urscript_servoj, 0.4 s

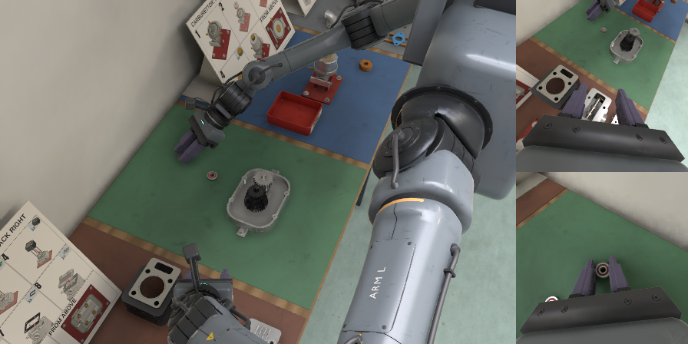R joints 40 22 -68 64 -22 -9 -135, 605 -22 19, 48 58 -66, 77 -64 0, 26. L joints 42 99 -83 122 -19 18 -135, 327 338 182, 30 -64 -70, -90 -43 0, 52. Torso joints 539. Base. Camera 69 712 1068, 25 -57 -78, -91 -42 1
servoj([0.6948, 0.3795, -1.1815, 1.1102, -0.3848, -0.1522, -2.3635]) # right
rq_move(184) # right
servoj([0.7245, 1.7217, -1.4556, 2.1330, -0.3317, 0.3206, -2.3592]) # left
rq_move(113) # left
set_torso([0.539])
set_base([0.000, 0.000, 0.0000])

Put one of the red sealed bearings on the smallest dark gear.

servoj([0.6934, 0.4165, -1.1734, 1.1981, -0.4043, -0.1960, -2.3370]) # right
rq_move(212) # right
servoj([0.7243, 1.7209, -1.4558, 2.1333, -0.3313, 0.3199, -2.3588]) # left
